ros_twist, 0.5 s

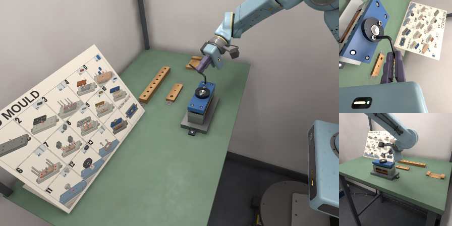R 612 -9 166, 34 80 -49, 27 42 87, 4. Camera 440 576 570, 33 -62 -71, -91 -41 -6

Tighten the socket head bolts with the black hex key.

twist: {linear: {x: -0.007, y: -0.007, z: 0.002}, angular: {x: 0.00, y: -0.01, z: -0.24}}
gripper: {position: 0.000}
